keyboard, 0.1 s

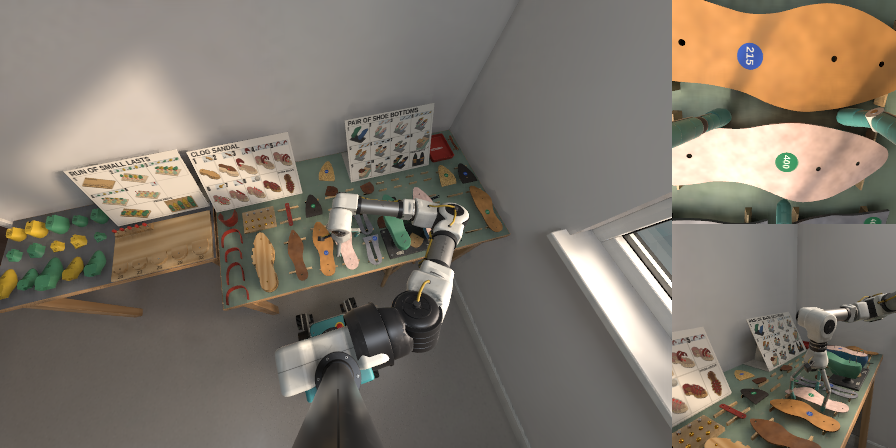R 23 1056 386, 4 99 14, 17 -14 98, 113, tips 0 -63 200, 54 31 200, -54 31 200. Base. Camera 1879, 0 91 40, 100 0 0

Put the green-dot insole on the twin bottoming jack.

> x13 thumb 0 5 0 index -5 -3 0 middle 5 -3 0
